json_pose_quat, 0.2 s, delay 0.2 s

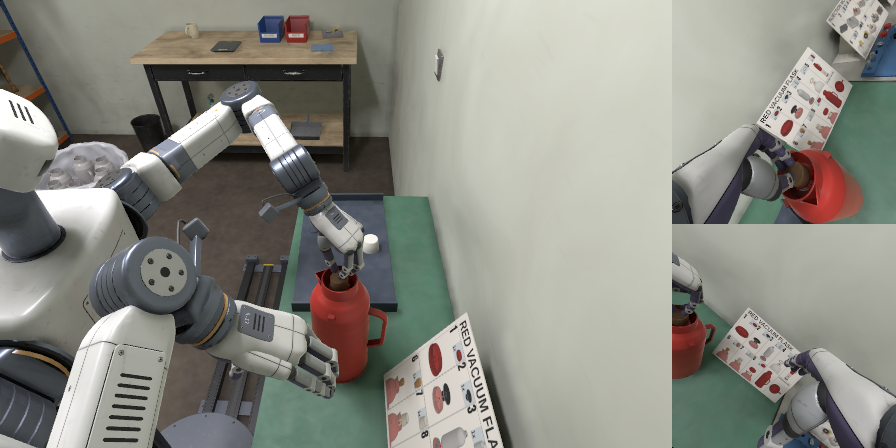R 406 -171 1252, 0 0 -100, 100 0 0, 96, tips 15 -12 123, 21 106 124, 4 106 125, -13 107 122, -28 104 102. L 495 100 1138, -1 0 -100, -81 59 1, 6, tips 15 -36 124, 24 -56 126, 6 -58 125, -10 -40 66, -21 -39 60. Base. Camera 469 -429 1716, 3 76 -65, 100 -5 -2
{"right": {"position": [0.406, -0.171, 1.252], "rotation": [0.000, -0.707, -0.707, 0.000], "gripper": 0.096, "thumb": [0.015, -0.012, 0.123], "index": [0.021, 0.106, 0.124], "middle": [0.004, 0.106, 0.125], "ring": [-0.013, 0.107, 0.122], "little": [-0.028, 0.104, 0.102]}, "left": {"position": [0.495, 0.100, 1.138], "rotation": [0.002, 0.453, -0.891, -0.003], "gripper": 0.006, "thumb": [0.015, -0.036, 0.124], "index": [0.024, -0.056, 0.126], "middle": [0.006, -0.058, 0.125], "ring": [-0.010, -0.040, 0.066], "little": [-0.021, -0.039, 0.060]}, "base": [0.000, 0.000, 0.000]}

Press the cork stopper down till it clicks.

{"left": {"position": [0.495, 0.100, 1.131], "gripper": 0.005, "thumb": [0.015, -0.036, 0.125], "index": [0.024, -0.057, 0.126], "middle": [0.006, -0.057, 0.125]}}
